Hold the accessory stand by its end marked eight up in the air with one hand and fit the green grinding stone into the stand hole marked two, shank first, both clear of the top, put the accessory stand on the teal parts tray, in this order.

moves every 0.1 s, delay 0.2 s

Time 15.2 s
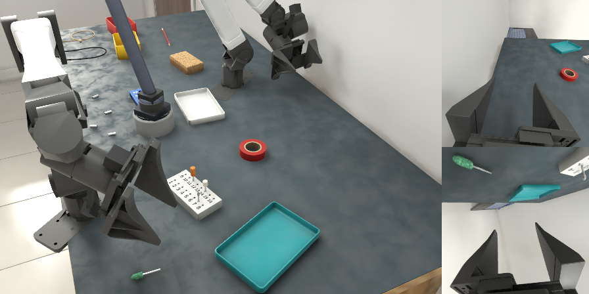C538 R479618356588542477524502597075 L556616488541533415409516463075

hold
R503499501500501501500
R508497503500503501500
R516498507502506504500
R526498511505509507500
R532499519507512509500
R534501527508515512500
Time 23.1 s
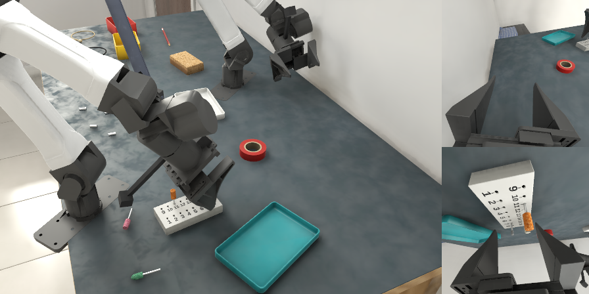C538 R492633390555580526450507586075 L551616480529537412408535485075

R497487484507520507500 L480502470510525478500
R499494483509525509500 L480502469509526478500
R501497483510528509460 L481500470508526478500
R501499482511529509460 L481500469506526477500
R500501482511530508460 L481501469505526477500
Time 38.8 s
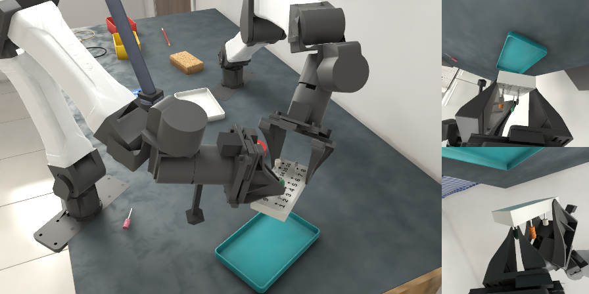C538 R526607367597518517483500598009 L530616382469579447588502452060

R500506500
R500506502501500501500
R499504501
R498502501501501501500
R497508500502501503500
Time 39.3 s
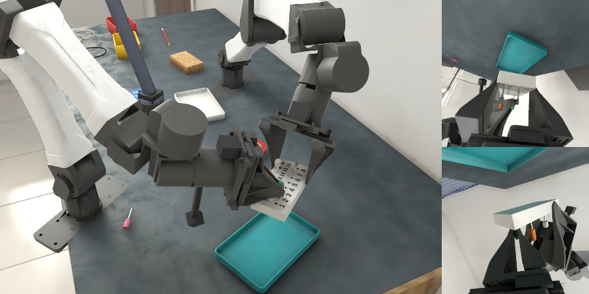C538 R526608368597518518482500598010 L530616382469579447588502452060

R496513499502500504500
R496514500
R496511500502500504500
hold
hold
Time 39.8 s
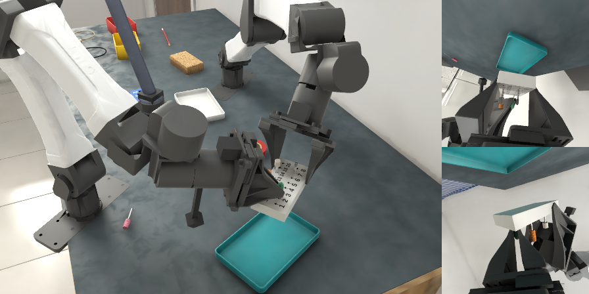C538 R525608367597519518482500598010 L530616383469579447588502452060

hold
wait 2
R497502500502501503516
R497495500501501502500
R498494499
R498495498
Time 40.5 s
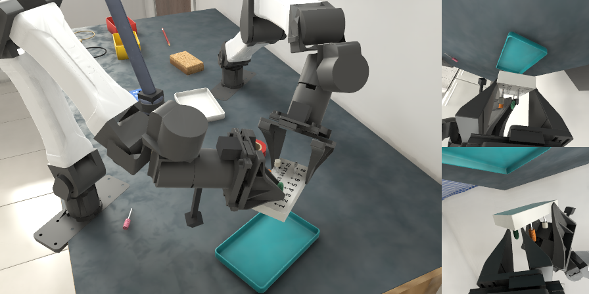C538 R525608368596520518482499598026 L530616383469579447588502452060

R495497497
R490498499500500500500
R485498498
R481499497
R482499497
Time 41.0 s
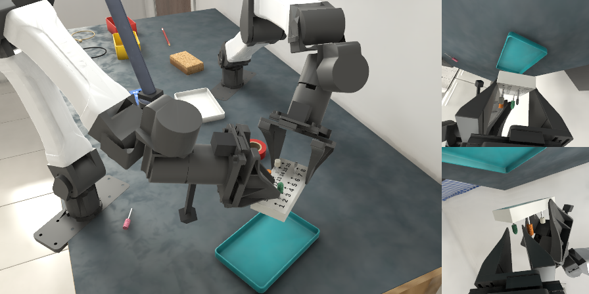C538 R522606367596520518482498598026 L530616383469579447588502452060

R485498498500501501500 L499486494
R492495496500504502500 L495489492495502500500
R498493491501508504500 L493494491495504501500
R502491481502515509500 L491502488495504501500
R502488472502521513500 L490511487496504501500
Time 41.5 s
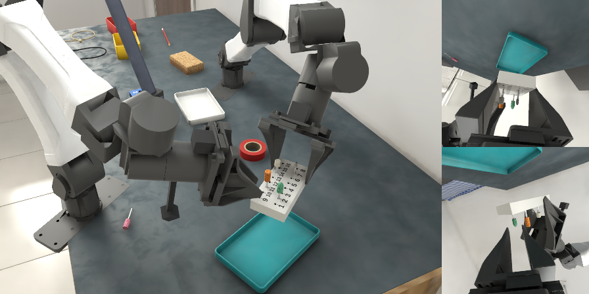C538 R516605365596522515485498599026 L529616382468579447587502451060

R502483465502526516500 L490519485496505500500
R501481461503529518500 L491522482496506500500
R500481464503529518500 L492521481496505500500
R500484469502526516500 L493518482496504500500
R499489478501518512500 L494510486496504500500
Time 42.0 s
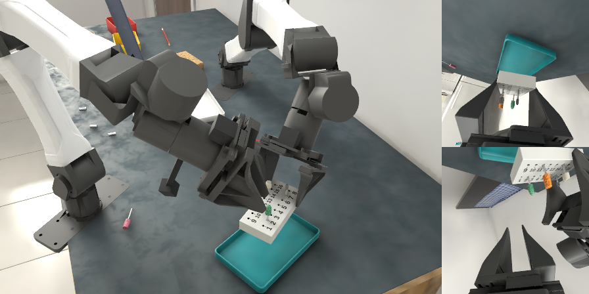C538 R517597348584548474532496595026 L525629376465578449584502445060

R500492484501512508500 L495502489
R500496492501506504500
L498492493496501501500
hold
hold
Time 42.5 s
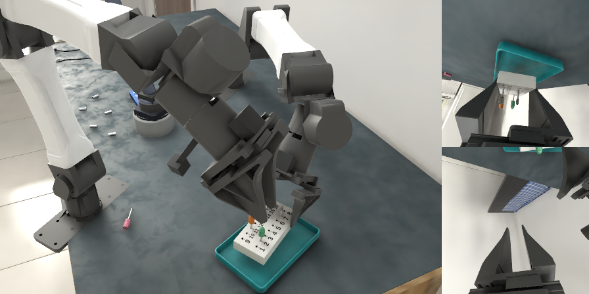C538 R517594341571558460549500587026 L525634374464578450582502443060

hold
L502490493495501500500
L505491493493501500500
L503496492493501500500
L502500493494501501500
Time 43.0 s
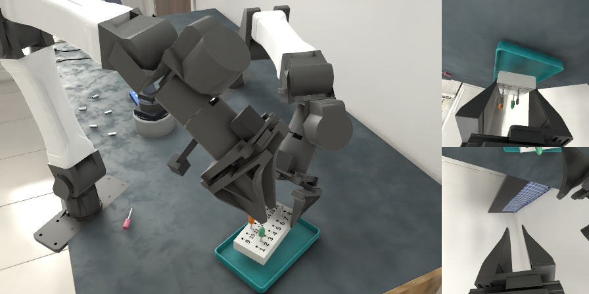C538 R517594341571558460549500587026 L526634374464578449582501443060

L501499492
L500496492494501500500
L500492492
L502491492
L499500494497501500500
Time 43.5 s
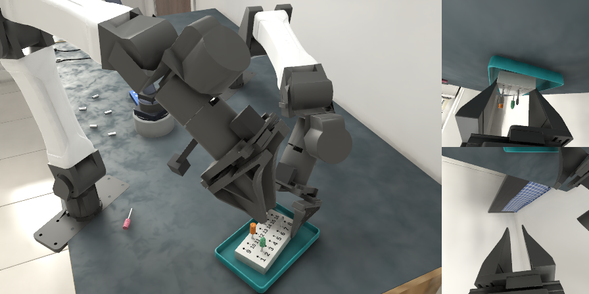C538 R517594341571558460549500587026 L526641374463577448582501443060

L497508498500501499500
L498509499
hold
hold
L498506499501500499512
L498503499501500500500
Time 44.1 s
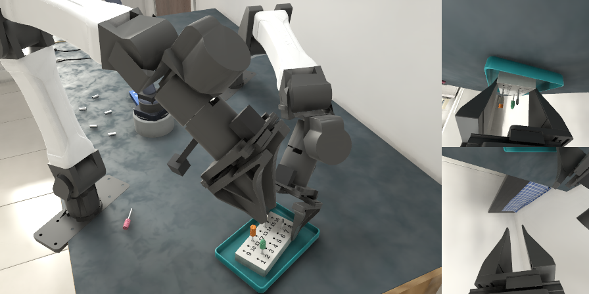C538 R517594341571558460549500587026 L525642373463577447582500442060

L498502499
L498500499
L501494499499500500500
L504486500498500500500
L502482502
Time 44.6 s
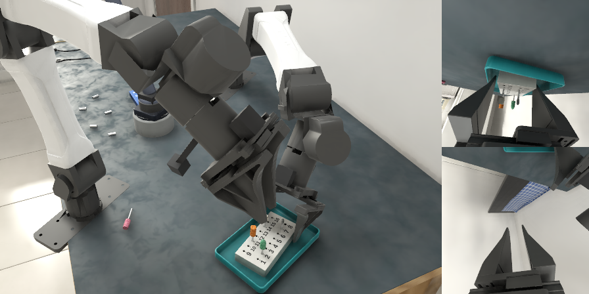C538 R517594341571558460549500587026 L525642373463577448582500443072

L503477504
L505470504498500500500
L506464505497500501500
L506461507494500503500
L506462508493500505500
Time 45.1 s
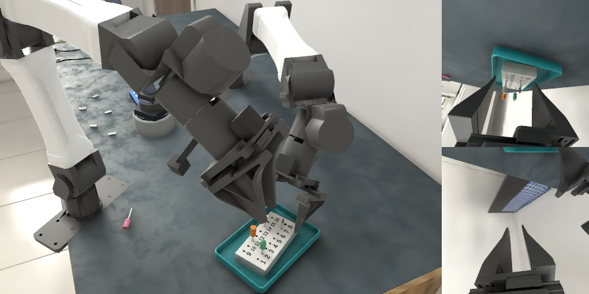C538 R517594341571558460549500587026 L527633374463576447582500443072

L505464509491500506500
L504467507491500507500
L502475507493500506500
L502481505495500504500
L501489504497500502500
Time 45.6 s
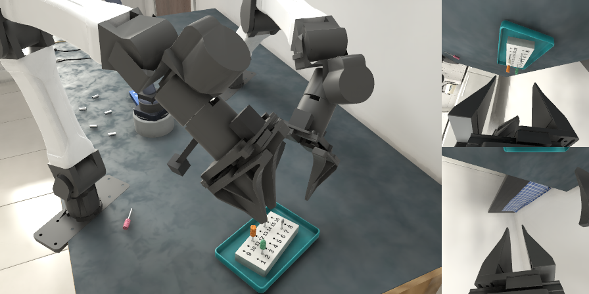C538 R517594341571558460549500587026 L529618378457567439582500443072

hold
hold
hold
L501496500
hold
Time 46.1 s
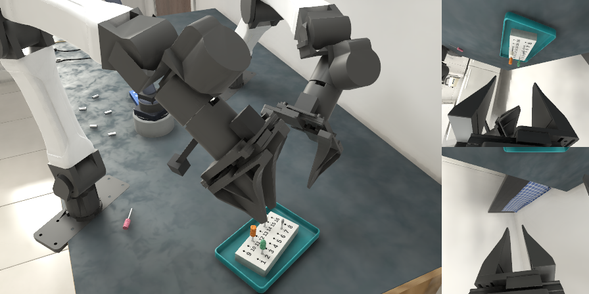C538 R517593341571558460549500587026 L529614379455563436582500443072

hold
hold
hold
hold
hold
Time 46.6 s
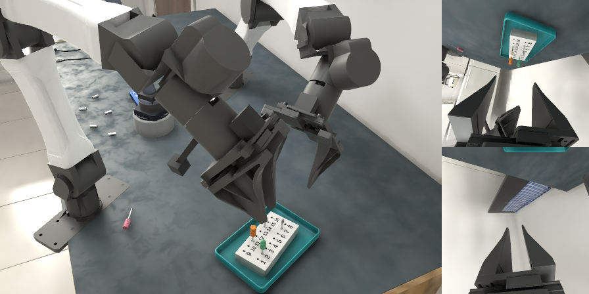C538 R517593341571558460549500587026 L529614379455563436582500443072

done
